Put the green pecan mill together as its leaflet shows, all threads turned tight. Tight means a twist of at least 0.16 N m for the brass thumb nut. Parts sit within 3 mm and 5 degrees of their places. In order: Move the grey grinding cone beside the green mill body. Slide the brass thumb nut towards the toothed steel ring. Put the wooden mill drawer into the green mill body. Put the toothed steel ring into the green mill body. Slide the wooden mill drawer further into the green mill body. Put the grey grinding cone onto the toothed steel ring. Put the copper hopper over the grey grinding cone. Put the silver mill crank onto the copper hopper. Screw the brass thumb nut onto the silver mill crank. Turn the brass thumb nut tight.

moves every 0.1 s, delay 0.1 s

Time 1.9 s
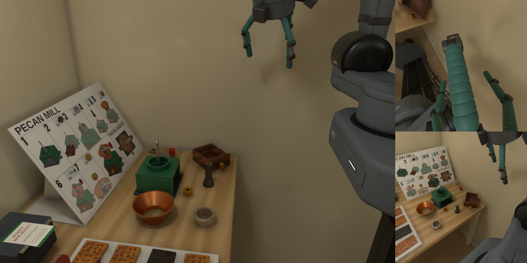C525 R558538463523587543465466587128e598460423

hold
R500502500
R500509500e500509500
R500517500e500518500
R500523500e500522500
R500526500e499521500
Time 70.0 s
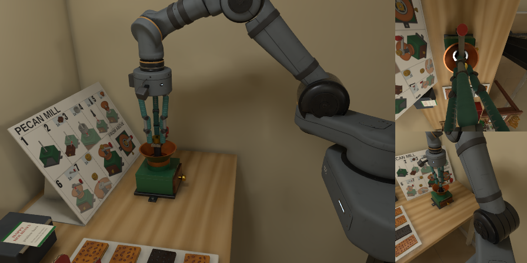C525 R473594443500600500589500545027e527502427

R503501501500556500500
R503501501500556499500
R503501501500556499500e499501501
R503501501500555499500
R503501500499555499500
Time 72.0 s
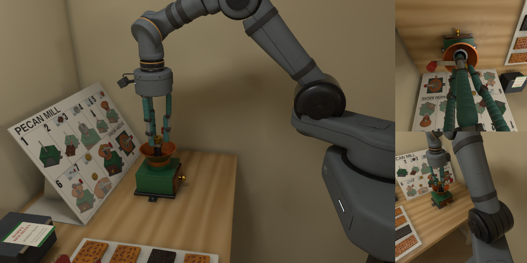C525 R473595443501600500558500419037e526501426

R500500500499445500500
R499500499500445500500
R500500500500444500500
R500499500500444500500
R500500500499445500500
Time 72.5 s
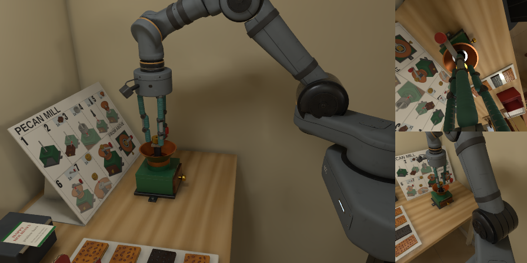C525 R473595443501600500598499520037e527502427

R500500500499445500500
R500500500500444500500
R500500500500444500500
R500500500500445500500
R500500500500445500500
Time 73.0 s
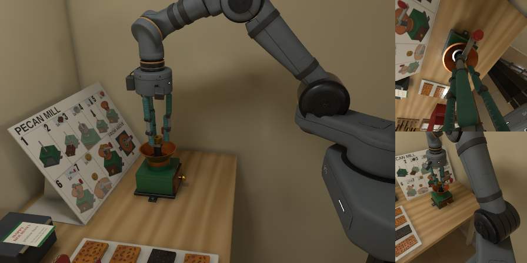C525 R473594443501600500532500595037e527503428

R500500500500444500500e502504503
R500500500500444500500
R501500501500445500500
R500500500499445500500
R500500499500444500500
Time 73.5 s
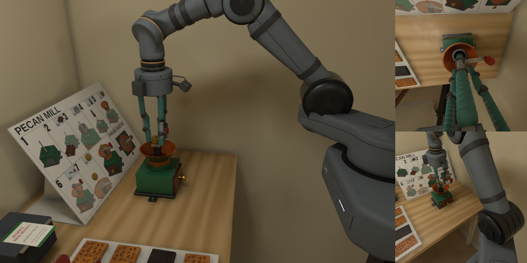C525 R474594443500600500443500582037e528504429

R500500500500445500500
R500500500500449500500
R500500500500468500500
R500500500500488500500
hold
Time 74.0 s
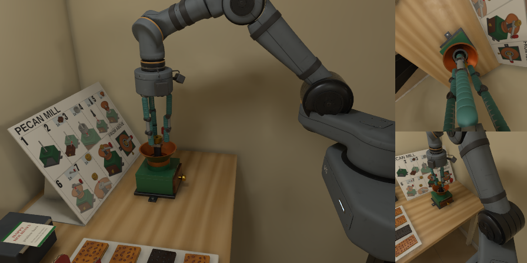C525 R473594443500600500400500505037e528504429

R500500500500500500463
hold
hold
hold
hold
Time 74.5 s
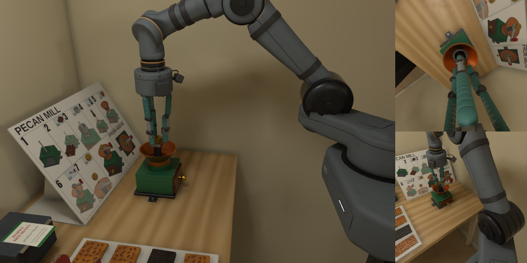C525 R473594443500600500400500504029e528504429

hold
hold
hold
R502500500500505499500
R502500500500524499500
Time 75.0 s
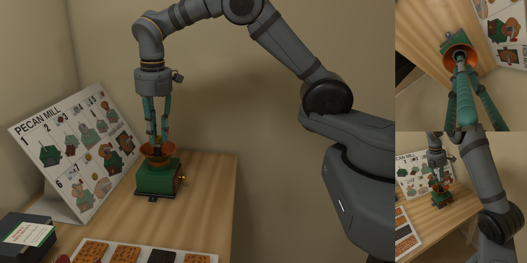C525 R473594443500600500400500505027e528504429

R502500500500544499500
R502500500500554499500
R501500500500556499500e500503501
R501500500500556499500
R501500500500556500500
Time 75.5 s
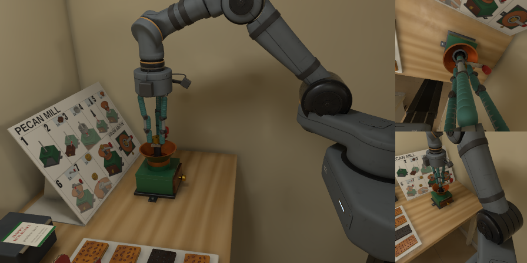C525 R473594443500600500430500571027e528504429

R501500500500556500500
R501500501500556500500
R501500501500556500500
R501500501500556500500
R501500501500556500500
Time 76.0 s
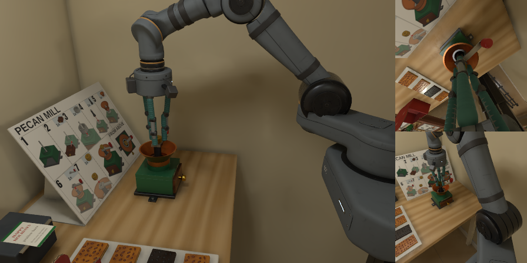C525 R473595443500600500527500596027e528503428

R501500501500555500500
R501500501500555500500
R501500501500556500500
R501500501500556500500e501500501
R501500501500555500500
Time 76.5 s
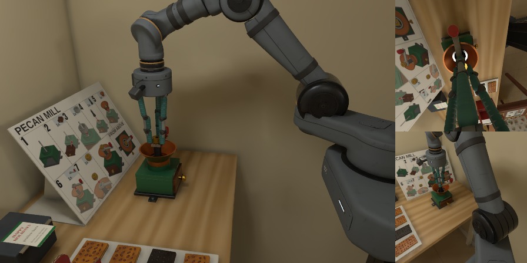C525 R473595443500600500599500515027e527502427

R502500502500555500500
R502500501500556500500
R502500501500556500500
R502500501500556500500
R502500501500556500500
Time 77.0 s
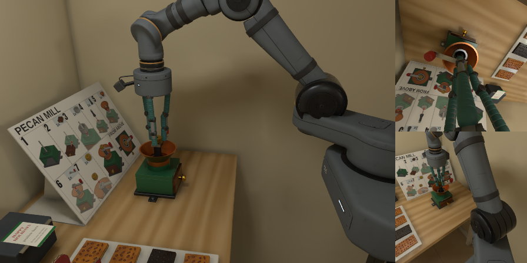C525 R473595443500600500571500429027e526501427

R502500501500556500500
R502500501500555500500
R502500501500552500500e500500500
R502500501500533500500
hold
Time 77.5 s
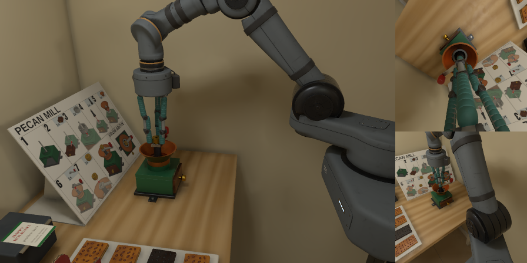C525 R473595443500600500477500403027e526501426

hold
R502500501500500500500
R502500501500500500510
hold
hold
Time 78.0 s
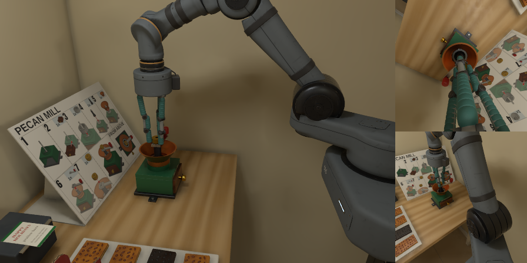C525 R473595443500600500466500406031e526501426

hold
R499500499500496500500
R499500500500477500500
R500499500500456500500
R501499500500446500500
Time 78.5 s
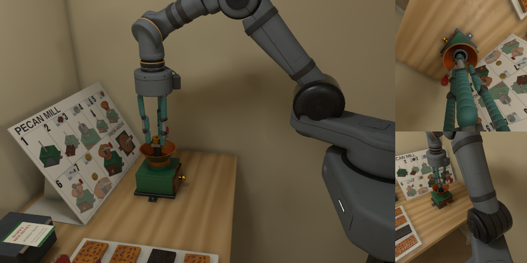C525 R473595443500600500489500401037e526501426

R500500500500445500500
R500500500500444500500
R500500500500444500500
R500500500500445500500
R500500500500445500500
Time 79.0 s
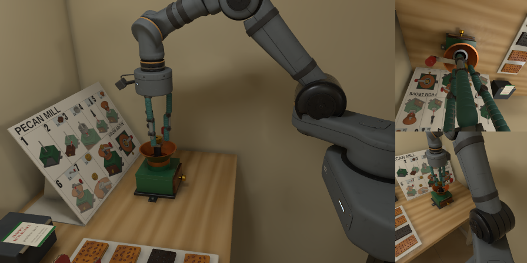C525 R473594443500600500581500441037e526501427

R500500500500444500500
R500500500500444500500e503504504
R500500500499445500500
R500499501499445500500
R500500500500444500500
